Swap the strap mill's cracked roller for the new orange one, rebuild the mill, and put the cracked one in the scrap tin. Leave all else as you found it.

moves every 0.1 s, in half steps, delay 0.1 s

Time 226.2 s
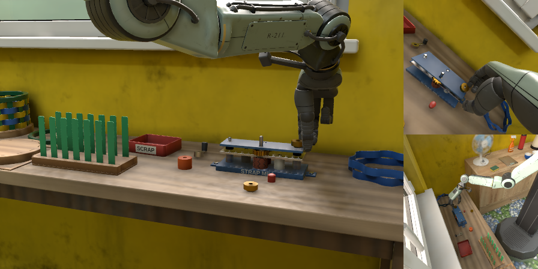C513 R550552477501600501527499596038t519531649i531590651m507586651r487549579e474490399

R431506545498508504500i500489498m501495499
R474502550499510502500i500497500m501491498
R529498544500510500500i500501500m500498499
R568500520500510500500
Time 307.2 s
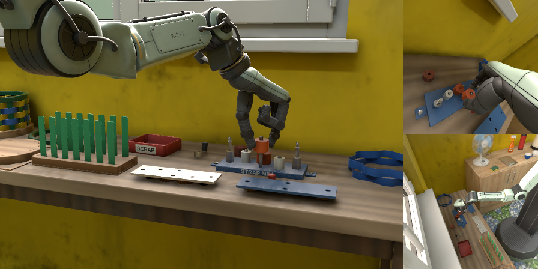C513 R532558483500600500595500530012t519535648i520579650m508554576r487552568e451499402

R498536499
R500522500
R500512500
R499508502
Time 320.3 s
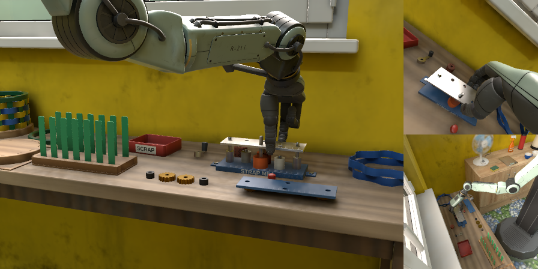C513 R539556485498600504534497594049t520521649i530590650m509590650r486552567e467494400

R498498499
hold
R499498497
hold
R501500498
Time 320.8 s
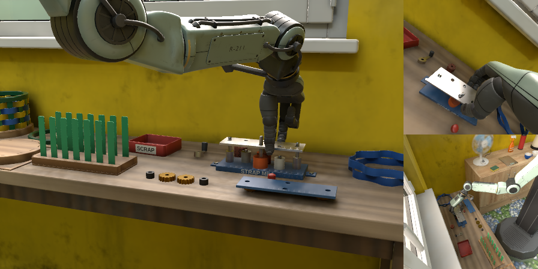C513 R539556485498600504534497594049t520521649i530590650m509590650r486552567e467494400

R503500499
hold
R499498502
hold
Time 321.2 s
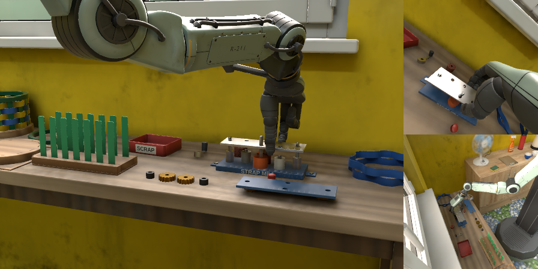C513 R539556485498600504534497594049t520521649i530590650m509590650r486552567e467494400

hold
hold
R500512500
R500524500499500502500
R500522500
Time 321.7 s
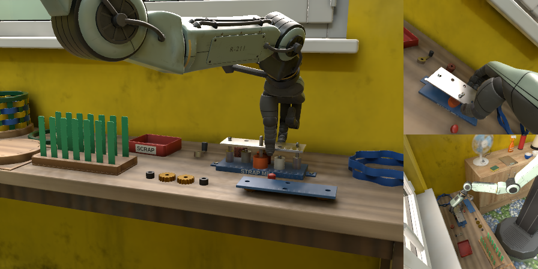C513 R539558485497600504534497594049t520521649i530590650m509590650r486552567e467493400

R500514500
hold
hold
hold
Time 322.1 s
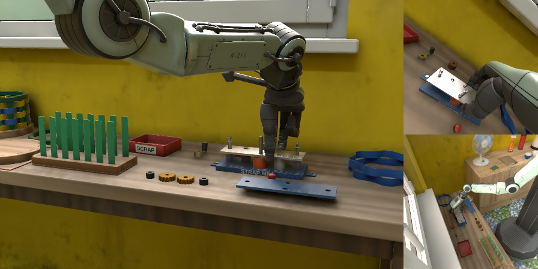C513 R539560485497600503534498594049t520521649i530590650m509590650r486552567e468493401

R500500500t501520496i499490498m499490497
Rt499500500i500499500m500499500
Rt500499500i500501500m500501500
hold
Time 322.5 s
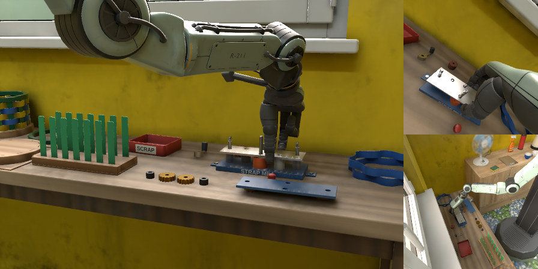C513 R539560485497600503534498594052t520519649i530590650m508590650r486552567e468493401

Rt501501500i500501500m500501500
Rt501500500i500501500m500501500
Rt500496500i500505500m500505500r500500501
Rt500493500i500508500m500508500r500498506
Rt499494500r501497508
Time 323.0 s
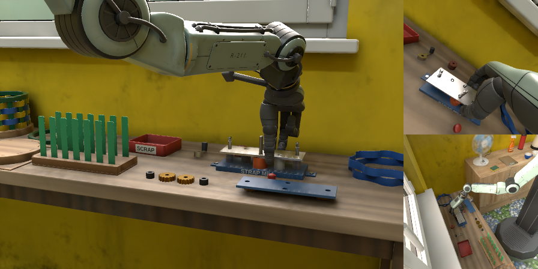C513 R539560485497600503534498594063t520515649i530596650m509596650r486551569e468493401

Rt499498500i500503500m500503500r501497508
Rr500499506
Rt500501500r500500504
hold
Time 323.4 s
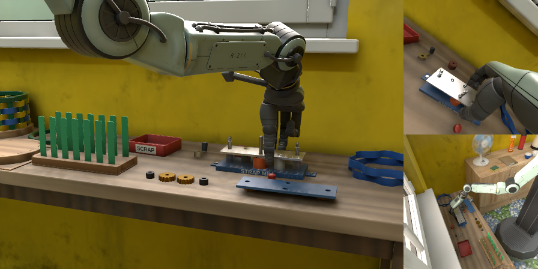C513 R539560485497600503534498594068t519512649i530599650m509599650r486548578e468493401

hold
R500484500r500500501
R500468500
R500476500
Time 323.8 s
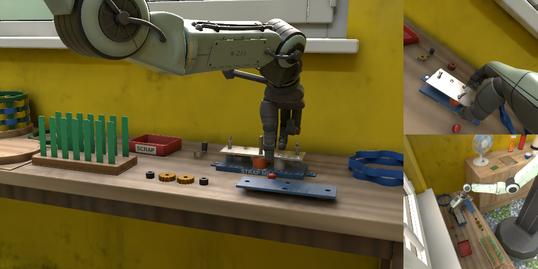C513 R539557485497600504534498594067t519513649i530599650m509599650r487548580e467493400

R498492499498498499500
hold
R501500503500500500500
hold
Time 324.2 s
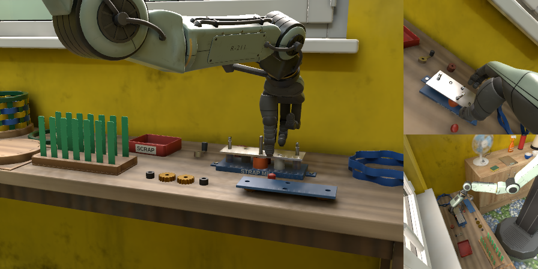C513 R539556485497600503534498594067t519513649i530599650m509599650r487548580e467493400

Rt500498501i499504501m499494498
Rt500490501i496512501m498478487
Rt500481500i493520500m498462467
Rt500479498i493520497m500463454
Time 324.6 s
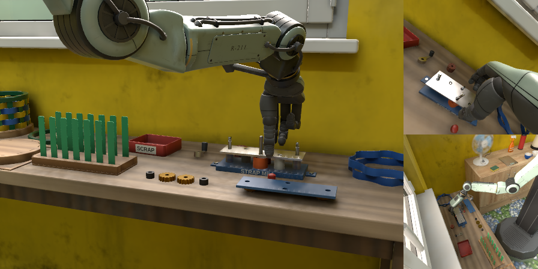C513 R539556485497600503534498594072t519502650i526613652m508573634r487548580e467493401

Rt500485498m499480459
Ri495506498m501492479
Ri497505498
Rm501499495
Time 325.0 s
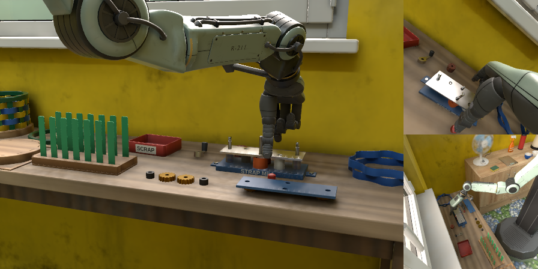C513 R539556485497600503534498594082t519487648i520624649m507553595r487548580e467493401

R498498499t500501500i499495501
R495486497500504500500t500505501i499491501
R487474495500508500500t500508501i500489501
R466474487500512500500t500510501i500490501
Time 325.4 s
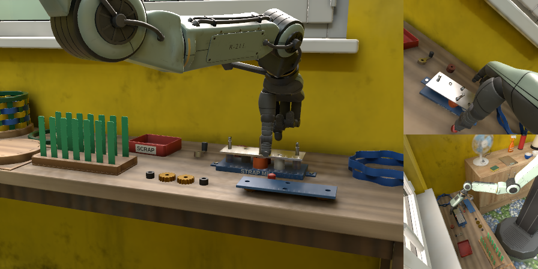C513 R538553485497600503537498593072t519492648i519615650m508552590r487548580e465495399

R448482479498514499500t500510500i500490500
R435492477498514499500t500510500i500490500
R432500475498514499500t500510500i500490494
R430508474498514499500t500509499i501490489
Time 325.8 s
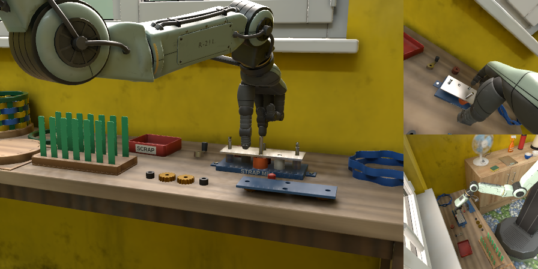C513 R525551480499600503547498588052t520505649i519601649m508552590r487548580e452502392

R430510474500514500500t500510493i502491485
R430512474500514500500t501511485i502491486
R432514475500514500500t502510482i501496492
R432516475498514499500t501504490i501497497
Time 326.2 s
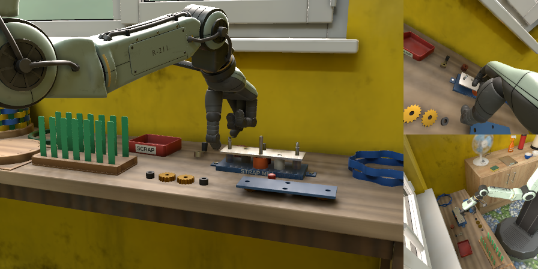C513 R509553474500600503557497582031t521520635i522589631m508552590r487548580e438507382

R434518474497514501500t501504494
R441522478499514502500t500502501i501496499m500500499r500500499
R449524482500512500500t500500499i500500499r500501500
R462524487500512500500t500499501i499500500r500500501
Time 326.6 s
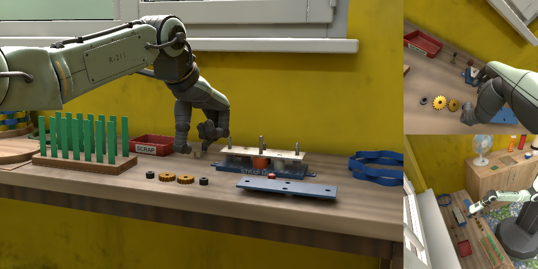C513 R496558469501600502565498576027t522523631i523586630m508552589r487549579e429508373

R477520492500514500500t500501498i499502501r500500501
R488518496498514499500
R494516499498514499500
R498512499500510500500
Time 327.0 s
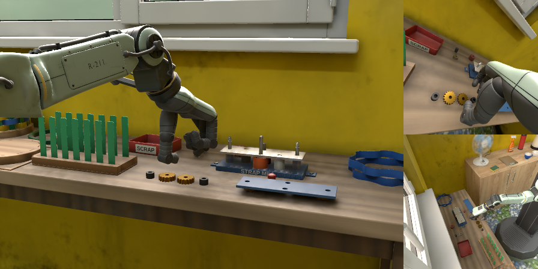C513 R492562468501600502573498568027t522524629i522588631m508552589r487548580e427509370

R500508500500506500500
R500504500
hold
hold
R500518500
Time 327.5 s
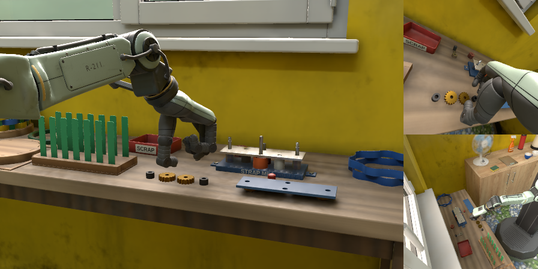C513 R492563468501600502575498566027t522524629i522588631m508552589r487548580e427509370

R498536499
R499540497
R501536498
R500526500
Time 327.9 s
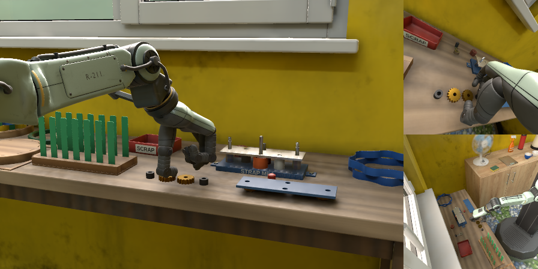C513 R492570468501600502575498566027t522524629i522588631m508552589r487548580e427509370

R500514500
R500506500
hold
hold
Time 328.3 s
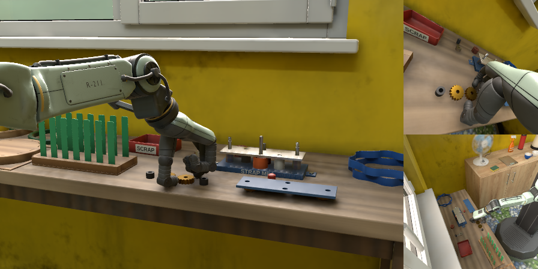C513 R492573468502600502575498566027t522524629i522588631m508552589r487548580e427509370

Rt501504500i501496500
Rt501505500i501495500
Ri501495500
Rt500503500i500495500
Rt500502500i500495500
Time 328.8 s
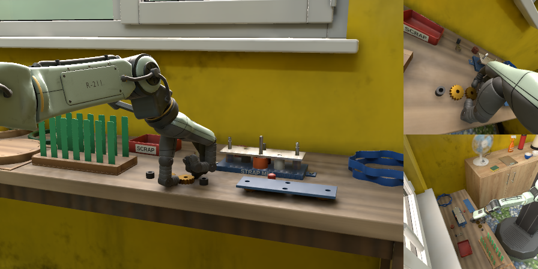C513 R492573468501600502575498566020t522529629i523583630m508552589r487548580e427509370

Rt500502500i501495500
Rt500503500i501495500
Rt500502500i500500501
Rt500505498i500495498m500500499r500500498
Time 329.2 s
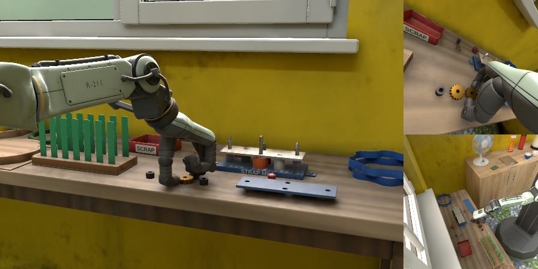C513 R492573468501600502575498566015t522531629i524578631m508552589r487548580e427509370

Rt501512495i502488494m500500496r500500496
Rt502517493i503483491
Rm500500496r500500496
R500496500t502518493i504481491m500500496r500500497
